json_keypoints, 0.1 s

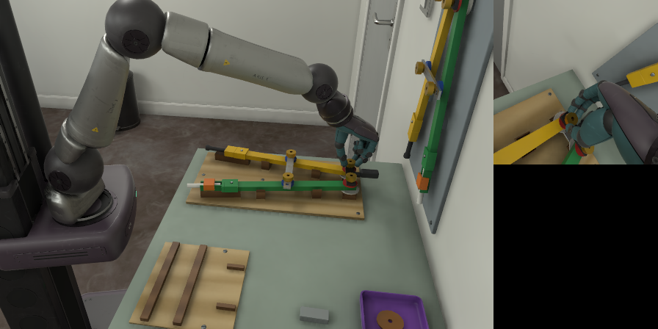R 666 13 65, -2 0 -100, 98 20 -2, 15, tips 15 31 124, 24 62 125, 6 60 125, -10 40 59, -21 40 54. Base. Camera 335 -785 593, 9 83 -54, 99 -12 -1
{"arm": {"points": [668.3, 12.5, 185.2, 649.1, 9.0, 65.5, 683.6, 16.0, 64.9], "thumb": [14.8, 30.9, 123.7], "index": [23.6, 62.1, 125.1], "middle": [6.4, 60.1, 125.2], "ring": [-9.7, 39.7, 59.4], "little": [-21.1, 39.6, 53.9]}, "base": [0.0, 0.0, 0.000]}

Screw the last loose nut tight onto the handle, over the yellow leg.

{"arm": {"points": [668.1, 13.4, 188.3, 657.8, 15.6, 68.4, 677.7, 11.6, 68.3], "thumb": [16.8, 45.0, 119.7], "index": [22.2, 54.5, 122.8], "middle": [5.9, 52.0, 121.4], "ring": [-9.8, 40.2, 57.7], "little": [-20.8, 39.7, 53.1]}, "base": [-0.1, 0.0, 0.000]}
